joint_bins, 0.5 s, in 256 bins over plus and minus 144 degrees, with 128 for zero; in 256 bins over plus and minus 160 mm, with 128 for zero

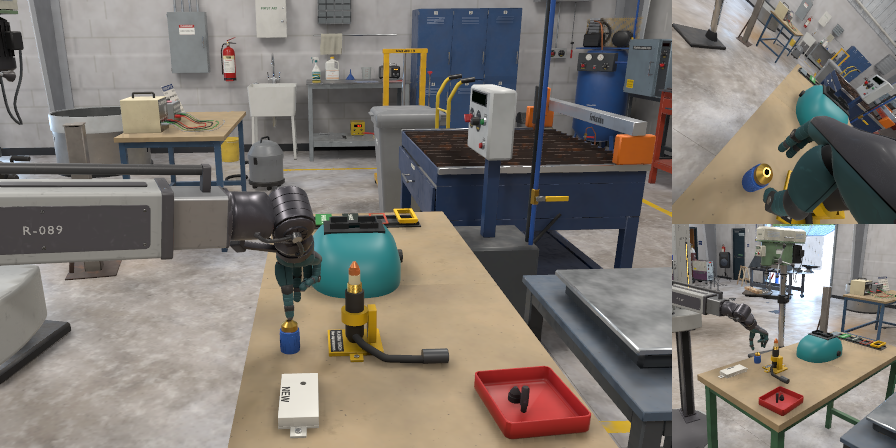R joints -33 84 59 36 -71 -75, 464 403 95, 0 1 -100, -17 98 0, 52, tips 15 14 122, 23 81 123, 6 81 123, -9 32 78, -18 32 70. Torso joints 699. Camera 731 -547 553, -18 94 -30, 98 19 -1

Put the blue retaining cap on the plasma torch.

128 127 128 128 129 127 143 128 128 128 128 128 128 128 128 128 128 128 128 128 128 128 128
